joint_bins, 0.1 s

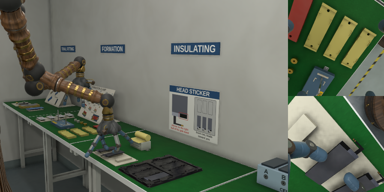R joints -79 44 113 87 -40 -69 -136, 551 -95 36, 6 1 -100, -34 94 -1, 49, tips 0 -34 164, 146 0 158, 0 34 163, -146 0 157. L joints -38 10 75 112 -10 -114 49, 478 471 221, 0 0 -100, 0 -100 0, 195, tips 0 110 179, 110 0 179, 0 -110 179, -110 0 179. Torso joints 634. Camera 168 -1693 591, 34 93 -15, 94 -34 0

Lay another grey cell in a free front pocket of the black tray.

128 128 128 128 128 128 128 64 128 128 128 128 128 128 128 128 128 128 128 128 128 128 128 128 128 128 128 255 128 128 128 128 128 128 128 128 128 128 128 128 128
